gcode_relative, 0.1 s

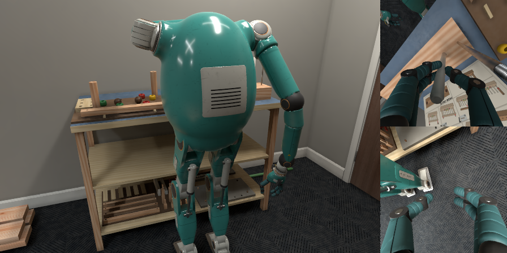R -99 -324 413, 30 13 -94, -24 -95 -21, 39, tips 0 -29 145, 12 28 147, -12 28 147. L 342 -129 1000, -3 -4 -100, 72 69 -5, 4, tips 0 10 145, 12 -11 146, -12 -12 146. Base. Camera -1058 403 1237, 89 -28 -37, -31 -95 -1

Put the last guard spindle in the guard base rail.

T1 G91 G1 X0.0 Y0.0 Z0.0 A0.0 B0.0 C0.0 S39.7
T2 G91 G1 X0.1 Y-0.1 Z-2.8 A0.0 B0.0 C0.0 S0.0
